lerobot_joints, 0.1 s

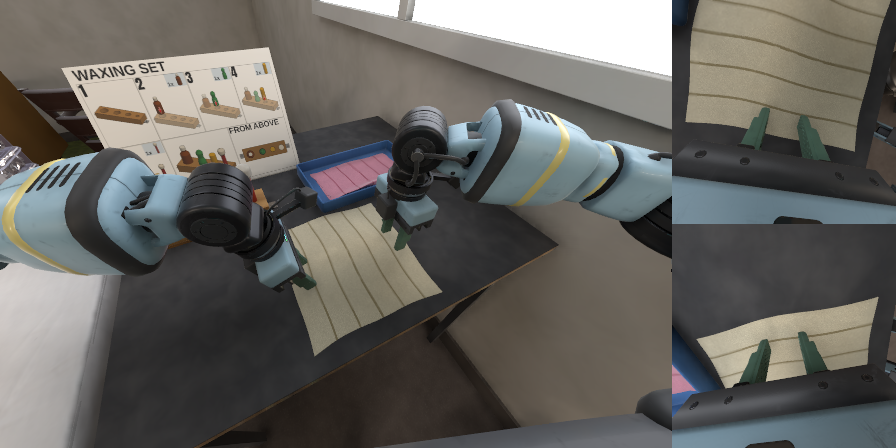R joints 124 36 -86 102 -92 93 -42, 528 -154 31, 0 -1 -100, -95 -31 0, 40. L joints 125 33 -91 119 83 -67 15, 462 28 30, 11 -36 -93, -95 -31 1, 40. Torso joints 251. Base. Camera 239 -8 399, 67 -7 -74, -10 -100 0
{"right_j1.pos": 123.8, "right_j2.pos": 35.8, "right_j3.pos": -86.2, "right_j4.pos": 102.3, "right_j5.pos": -91.8, "right_j6.pos": 92.9, "right_j7.pos": -41.6, "right_grip.pos": 36, "left_j1.pos": 125.2, "left_j2.pos": 32.8, "left_j3.pos": -91.4, "left_j4.pos": 118.6, "left_j5.pos": 82.9, "left_j6.pos": -67.2, "left_j7.pos": 15.0, "left_grip.pos": 37, "t1.pos": 251.2, "forward.pos": 0.0, "left.pos": 0.0, "turn_left.pos": 0.0}

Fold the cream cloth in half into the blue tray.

{"right_j1.pos": 123.7, "right_j2.pos": 35.8, "right_j3.pos": -86.3, "right_j4.pos": 102.3, "right_j5.pos": -91.9, "right_j6.pos": 92.8, "right_j7.pos": -41.6, "right_grip.pos": 36, "left_j1.pos": 125.1, "left_j2.pos": 33.0, "left_j3.pos": -91.5, "left_j4.pos": 118.6, "left_j5.pos": 82.8, "left_j6.pos": -67.2, "left_j7.pos": 14.9, "left_grip.pos": 37, "t1.pos": 251.2, "forward.pos": 0.0, "left.pos": 0.0, "turn_left.pos": 0.0}
